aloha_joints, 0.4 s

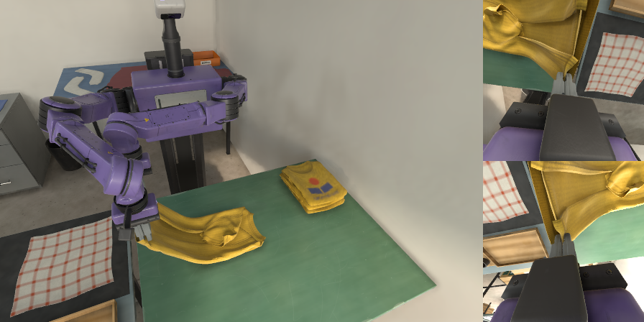R joints 115 27 63 64 83 105 -2, 621 -200 216, 0 0 -100, -1 100 0, 6. L joints 103 -21 92 54 -51 -113 113, 468 -201 217, 17 0 -99, 1 -100 0, 5. Torso joints 671. Base. Camera 1051 -118 789, -71 29 -64, 36 93 4
[1.801, -0.366, 1.608, 0.944, -0.886, -1.975, 1.966, 0.05, 2.008, 0.468, 1.103, 1.123, 1.455, 1.832, -0.035, 0.06, 0.671, 0.000, 0.000, 0.000]

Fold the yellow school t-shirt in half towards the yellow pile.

[1.793, -0.106, 1.618, 1.282, -0.902, -1.925, 2.027, 0.05, 2.002, 0.316, 1.108, 1.057, 1.443, 1.868, 0.030, 0.05, 0.671, 0.000, 0.000, 0.000]
